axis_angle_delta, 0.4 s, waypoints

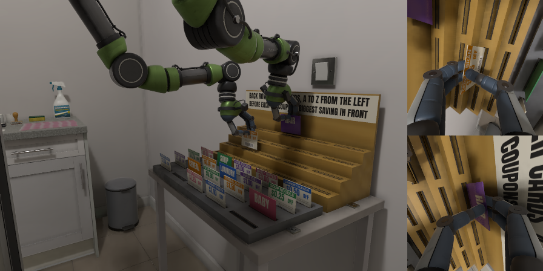R 751 18 169, 58 14 -81, 82 -10 57, 0, tips 0 8 135, 12 19 146, -12 20 146. L 661 126 108, 53 -15 -83, -85 -9 -52, 0, tips 0 -8 135, 12 -19 147, -12 -19 146. Base. Camera 23 -637 305, 50 84 -20, 86 -51 -1

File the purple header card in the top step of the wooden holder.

right position: -0.2 0.0 0.1; gripper: 0.0; thumb: 0.0 0.1 0.0; index: 0.0 -0.4 -0.1; middle: 0.0 -0.4 -0.1
left position: -0.1 0.0 0.0; thumb: 0.0 -0.2 -0.1; index: 0.0 0.4 -0.1; middle: 0.0 0.4 -0.1
base: 0.0 0.0 0.0
